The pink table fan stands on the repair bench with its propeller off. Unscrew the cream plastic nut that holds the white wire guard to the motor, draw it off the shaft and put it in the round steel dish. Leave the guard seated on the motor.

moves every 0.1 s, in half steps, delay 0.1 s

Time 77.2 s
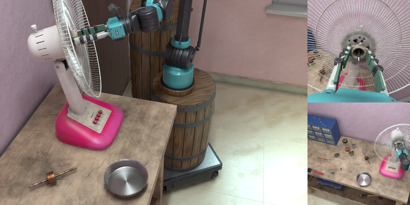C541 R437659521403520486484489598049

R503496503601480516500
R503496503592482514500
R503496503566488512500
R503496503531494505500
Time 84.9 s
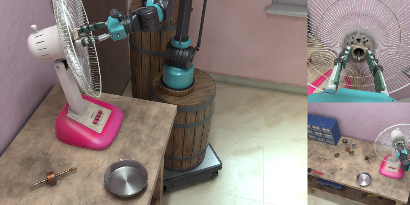C541 R438659521403520486480468593049

R501496504581486513500
R501496504548492509500
hold
hold
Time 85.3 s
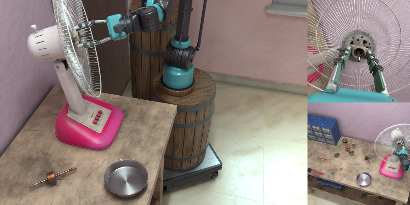C541 R438659521403520486476422557049

hold
R501496504501502502521
hold
hold
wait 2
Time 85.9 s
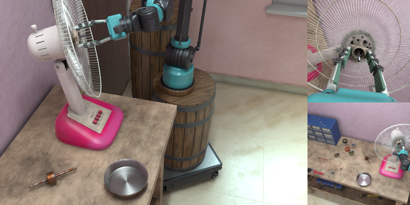C541 R438659521403520487476421556054

hold
hold
hold
R502498501480504497500
